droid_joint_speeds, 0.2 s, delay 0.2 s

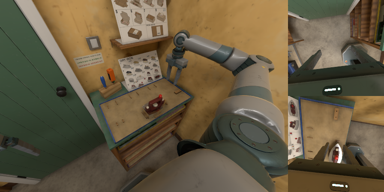R joints 85 81 -72 110 94 -103 -60, 476 -523 226, 0 0 -100, -100 1 0, 60. L joints 75 63 -72 122 87 -98 57, 496 344 143, 0 0 -100, 0 -100 0, 128. Torso joints 732. Base. Head -34 44. Camera 122 -47 621, 59 -40 -70, -56 -83 0

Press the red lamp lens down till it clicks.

[0.00, 0.00, 0.00, 0.00, 0.00, 0.00, 0.00, 0.53, 0.00, 0.00, 0.00, 0.00, 0.00, 0.00, 0.00, 0.00, 0.000, 0.000, 0.000, 0.00, 0.00, 0.00]
